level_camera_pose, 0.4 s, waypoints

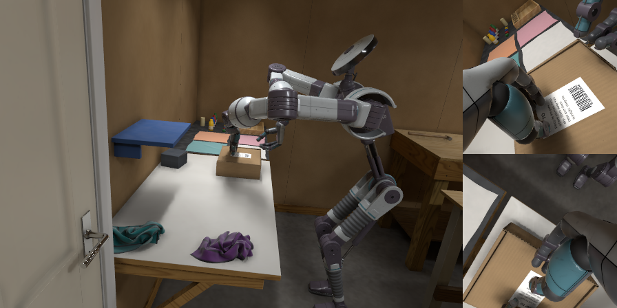R 213 522 1786, -85 52 7, 52 85 -4, 16, tips 20 28 153, 30 65 154, 6 64 154. L 53 564 1750, -1 100 2, -7 1 -100, 30, tips 21 -33 153, 30 -83 154, 6 -84 154. Base. Camera 1509, 2 32 95, 100 -7 0
R553631697415552507552585496016t500500500i500500500m500500500 L513641688499600502493501400030t500500500i500500500m500500500 B500500500

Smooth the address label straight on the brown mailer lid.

R553631699415552507552585496016 L513642688499600502493502400031t501500500m500501500
